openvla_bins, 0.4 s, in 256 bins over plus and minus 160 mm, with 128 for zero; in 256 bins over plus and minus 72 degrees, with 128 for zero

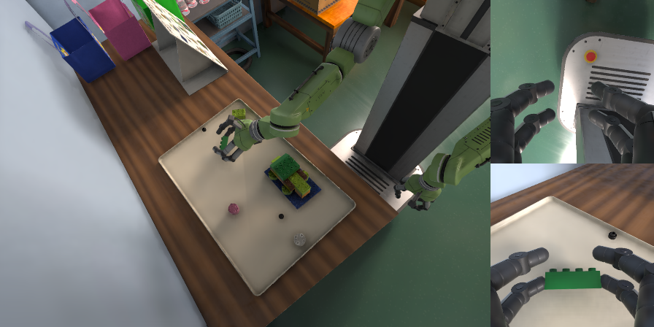R -81 -69 834, -74 17 65, 15 -90 40, 45, tips 19 -32 138, 18 29 140, -18 38 141, -18 -37 139. L 590 122 907, 17 43 89, -71 -58 41, 40, tips 18 28 146, 18 -28 146, -18 -28 146, -18 28 146. Base. Camera 1516, -17 -43 -89

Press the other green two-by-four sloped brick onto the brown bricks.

133 132 134 129 125 129 92 128 128 128 128 128 128 128 128 128 128 128 128 128 128 128 128 128 128 81 128 128 128 128 128 128 128 128 128 128 128 128 128 128 128
